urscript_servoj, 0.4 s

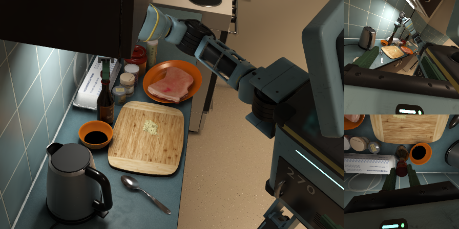R joints 95 94 -53 82 -92 113 -160, 323 -670 229, 1 1 -100, 52 86 1, 28. L joints 71 34 -19 118 -57 68 -11, 383 86 377, -15 -99 -7, -95 13 27, 110. Torso joints 463. Camera 848 180 992, -52 -52 -68, -78 62 12
servoj([1.6600, 1.6353, -0.9214, 1.4391, -1.6012, 1.9677, -2.7925]) # right
rq_move(189) # right
servoj([1.2406, 0.5988, -0.3238, 2.0536, -1.0023, 1.1807, -0.1864]) # left
rq_move(0) # left
set_torso([0.463])

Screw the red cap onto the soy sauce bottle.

servoj([1.6567, 1.6384, -0.9254, 1.4442, -1.5968, 1.9604, -2.7893]) # right
rq_move(252) # right
